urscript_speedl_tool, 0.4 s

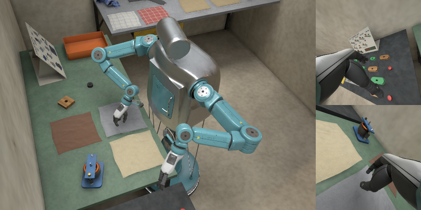R -177 1443 1184, 0 100 -1, -75 -1 -66, 19, tips 15 23 124, 15 70 125, 7 44 74. L 79 1179 676, 0 100 0, 47 0 88, 96, tips 15 12 123, 21 -106 124, 4 -106 125. Base. Camera 1512, 2 73 68, 100 -3 0

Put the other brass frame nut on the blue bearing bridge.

speedl(in_tool([0.000, 0.000, 0.000, 0.00, 0.00, 0.00]), a=5) # right
rq_move(204) # right
set_thumb([0.000, 0.000, 0.000]) # right
set_index([0.000, 0.000, 0.000]) # right
set_middle([0.000, 0.000, 0.000]) # right
speedl(in_tool([0.000, 0.000, 0.000, 0.00, 0.00, 0.00]), a=5) # left
rq_move(0) # left
set_thumb([0.000, 0.000, 0.000]) # left
set_index([0.000, 0.000, 0.000]) # left
set_middle([0.000, 0.000, 0.000]) # left
set_base([0.000, 0.000, -0.636])
